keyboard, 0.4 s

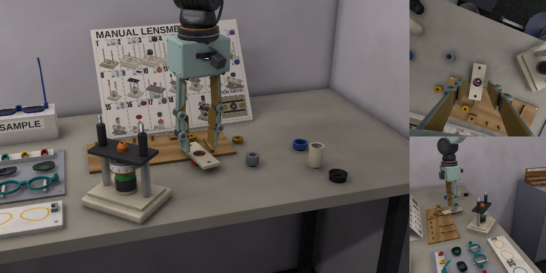R -19 481 1025, -1 100 -1, -88 -1 -47, 61. Base. Camera 547, 0 42 91, 100 1 0

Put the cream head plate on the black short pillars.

> d1 f1
